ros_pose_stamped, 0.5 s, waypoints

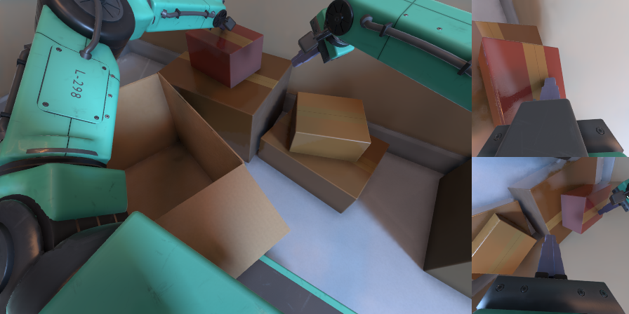R 594 164 424, 38 52 -76, 36 68 64, 0. L 715 459 394, 75 19 -63, 66 -20 73, 0. Head 32 54. Camera 112 38 700, 50 30 -81, 52 -85 0
right_pose: {position: {x: 0.5938, y: 0.1637, z: 0.4244}, orientation: {x: 0.241, y: 0.908, z: 0.320, w: 0.124}}
right_gripper: {position: 0.0000}
left_pose: {position: {x: 0.7152, y: 0.4585, z: 0.3942}, orientation: {x: 0.675, y: 0.599, z: 0.382, w: 0.199}}
left_gripper: {position: 0.0000}
head: {pan: 0.551, tilt: 0.950}

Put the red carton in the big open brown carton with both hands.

right_pose: {position: {x: 0.5942, y: 0.1634, z: 0.4236}, orientation: {x: 0.242, y: 0.908, z: 0.319, w: 0.123}}
left_pose: {position: {x: 0.6764, y: 0.4090, z: 0.3808}, orientation: {x: 0.717, y: 0.575, z: 0.348, w: 0.184}}
left_gripper: {position: 0.0001}
